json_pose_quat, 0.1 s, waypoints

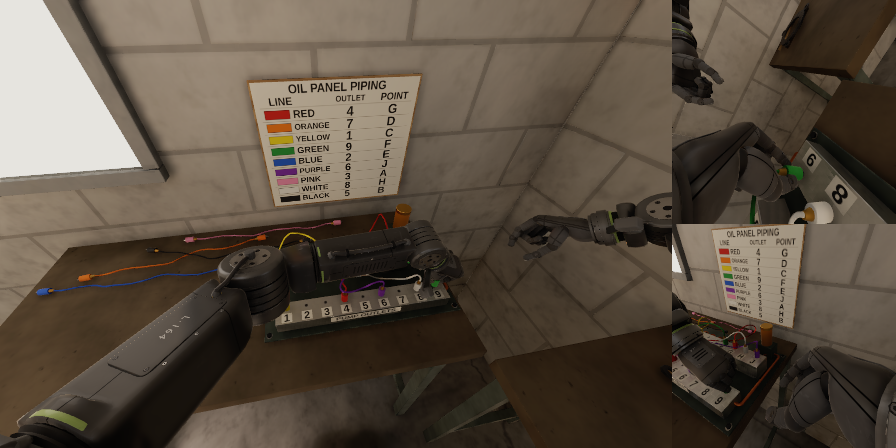R 490 -401 177, -17 56 -81, 96 28 0, 17, tips 12 19 104, 13 60 105, 6 37 62, -8 34 55, -18 33 50. L 486 -249 68, 28 4 -96, -6 100 2, 3, tips 12 -29 104, 13 -51 106, 6 -38 52, -8 -36 47, -18 -35 43. Base. Head 0 42. Camera 136 -3 570, 74 0 -67, 0 -100 0
{"right": {"position": [0.490, -0.401, 0.177], "rotation": [0.246, -0.572, -0.761, -0.182], "gripper": 0.017, "thumb": [0.012, 0.019, 0.104], "index": [0.013, 0.060, 0.105], "middle": [0.006, 0.037, 0.062], "ring": [-0.008, 0.034, 0.055], "little": [-0.018, 0.033, 0.050]}, "left": {"position": [0.486, -0.249, 0.068], "rotation": [0.142, -0.027, 0.989, 0.015], "gripper": 0.003, "thumb": [0.012, -0.029, 0.104], "index": [0.013, -0.051, 0.106], "middle": [0.006, -0.038, 0.052], "ring": [-0.008, -0.036, 0.047], "little": [-0.018, -0.035, 0.043]}, "base": [0.000, 0.000, 0.000], "head": [0.001, 0.733]}

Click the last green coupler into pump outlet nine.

{"right": {"position": [0.490, -0.402, 0.177], "little": [-0.017, 0.033, 0.049]}, "left": {"position": [0.486, -0.248, 0.063], "rotation": [0.143, -0.026, 0.989, 0.022], "gripper": 0.000, "thumb": [0.015, -0.053, 0.093], "index": [0.018, -0.024, 0.093], "ring": [-0.008, -0.034, 0.048], "little": [-0.018, -0.034, 0.044]}, "head": [-0.005, 0.735]}
